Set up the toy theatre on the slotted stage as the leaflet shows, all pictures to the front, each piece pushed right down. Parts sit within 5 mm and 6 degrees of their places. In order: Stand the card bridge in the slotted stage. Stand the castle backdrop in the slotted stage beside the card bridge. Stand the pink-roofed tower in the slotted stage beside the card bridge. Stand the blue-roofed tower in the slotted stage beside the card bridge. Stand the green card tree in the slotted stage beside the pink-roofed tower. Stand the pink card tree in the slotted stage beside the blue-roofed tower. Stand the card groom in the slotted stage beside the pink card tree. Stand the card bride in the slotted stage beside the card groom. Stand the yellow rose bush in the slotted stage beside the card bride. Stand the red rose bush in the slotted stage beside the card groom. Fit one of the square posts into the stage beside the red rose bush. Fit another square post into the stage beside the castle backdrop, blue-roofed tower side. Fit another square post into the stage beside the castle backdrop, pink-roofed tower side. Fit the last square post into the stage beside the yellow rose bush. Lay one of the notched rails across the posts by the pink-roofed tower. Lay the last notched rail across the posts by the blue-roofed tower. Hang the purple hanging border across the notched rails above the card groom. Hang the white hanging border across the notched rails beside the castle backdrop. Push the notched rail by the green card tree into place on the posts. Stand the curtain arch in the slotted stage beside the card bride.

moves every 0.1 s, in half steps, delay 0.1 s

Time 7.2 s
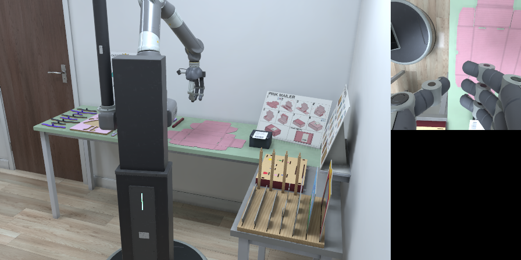C521 R499648757500600500535500594017t500479676i530519678m500519678r470519678e449516699

B557500492
B552499492
B546500494
B539500496
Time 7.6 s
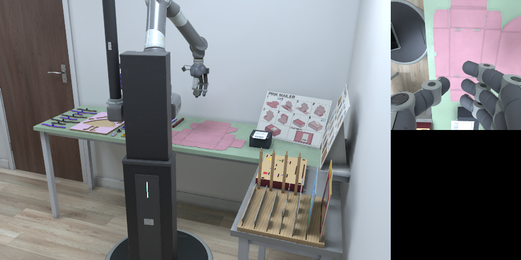C521 R505648779500600500537500593017t500479676i530519678m500519678r470519678e454516722

B532500496
B524500496
B516500498
B508500499
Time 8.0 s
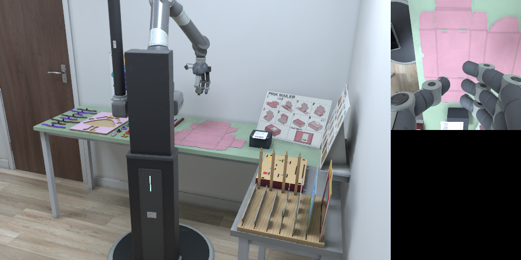C521 R508648790500600500538500593017t500479676i530519678m500519678r470519678e456516734

B502500498
B499500493
B498500485
B498500478
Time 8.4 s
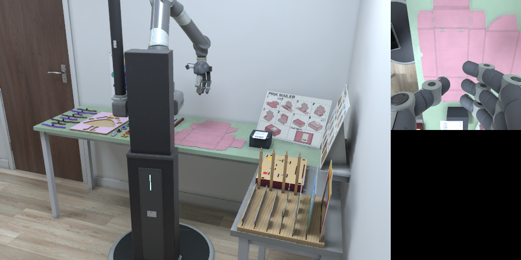C521 R511648788500600500540500591017t500479676i530519678m500519678r470519678e458516734

B498500472
B498500465
R502500498 B497500459
B497500453
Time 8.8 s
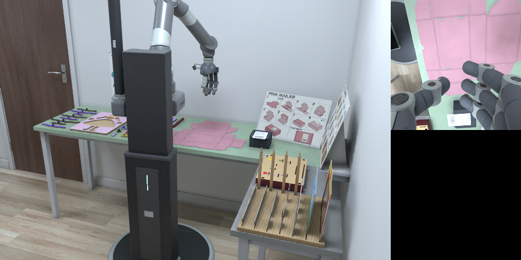C521 R523648781500600500549500587017t500479676i530519678m500519678r470519678e464516732

B497500448
B496500442
B496500437
B496500433
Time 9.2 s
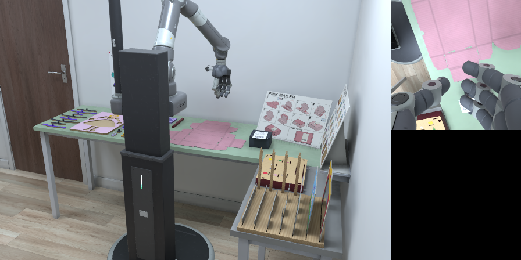C521 R541648765500600500564500577017t500479676i530519678m500519678r470519678e475516727

B495500430
B495500426
R500498498 B495500423
B495500422
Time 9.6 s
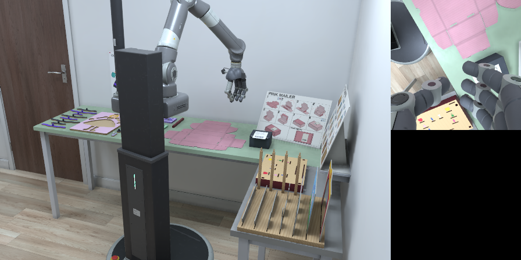C521 R562648736500600500581500558017t500479676i530519678m500519678r470519678e487516719

B494500420
B494500418
R499500498 B494500417
B495500418
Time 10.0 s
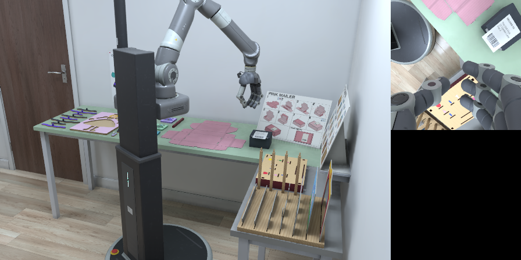C521 R574648704500600500593500536017t500479676i530519678m500519678r470519678e497516706

B495500418
B494500420
B494500421
B495500424
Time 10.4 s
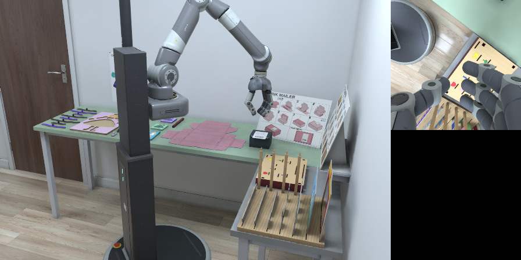C521 R578648675500600500599500515017t500479676i530519678m500519678r470519678e504516692

B495500426
B495500430
B496500435
B496500439
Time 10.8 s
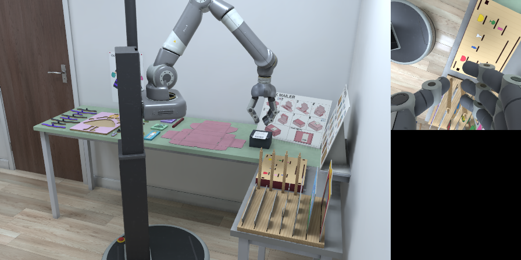C521 R575648643500600500600500491017t500479676i530519678m500519678r470519678e507516678

R502500501 B496500444
B496500450
R499500502 B497500456
B497500461
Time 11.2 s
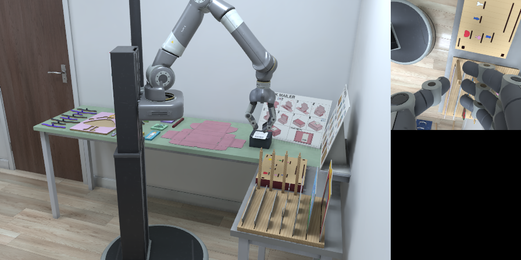C521 R570648625500600500597500477017t500479676i530519678m500519678r470519678e507516668

B497500467
B498500474
B499500481
R502500501 B499500488
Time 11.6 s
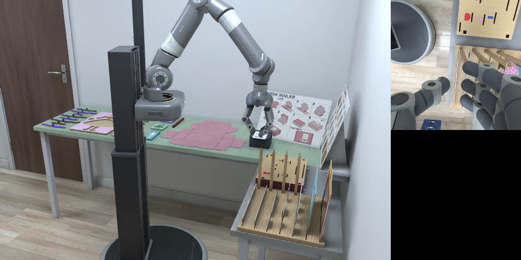C521 R566648614500600500595500468017t500479676i530519678m500519678r470519678e507516662

R503500503
hold
hold
hold
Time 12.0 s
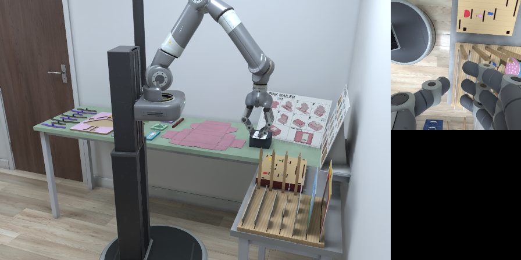C521 R566648614500600500595500468017t500479676i530519678m500519678r470519678e507516662

hold
hold
E487499
E461497
E427494
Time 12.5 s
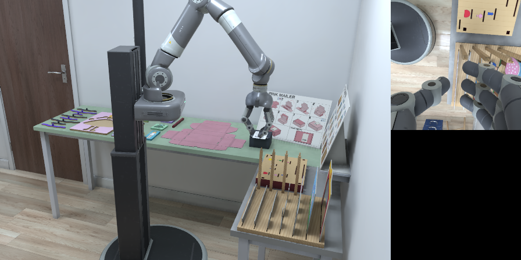C521 R566648614500600500595500468017t500479676i530519678m500519678r470519678e507516662

E397492
E377490
E372490
E383491
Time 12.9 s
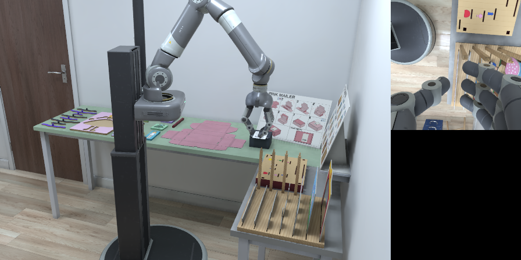C521 R566648614500600500595500468017t500479676i530519678m500519678r470519678e507516662

E408493
E443495
hold
hold
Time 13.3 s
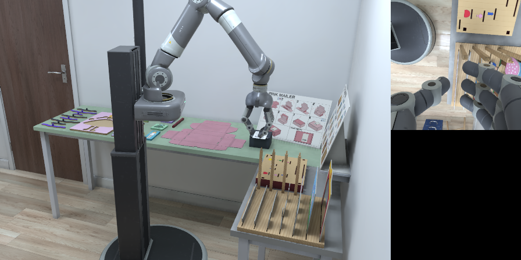C521 R566648614500600500595500468017t500479676i530519678m500519678r470519678e507516662

hold
hold
hold
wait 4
R500498500e494506501
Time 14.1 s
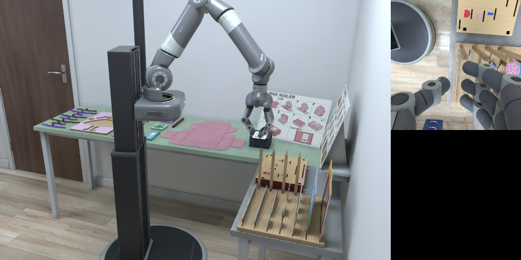C521 R566648614500600500595500468017t500479676i530519678m500519678r470519678e507516662

Re489510502
Re487512501
Re487512501
Re487516501
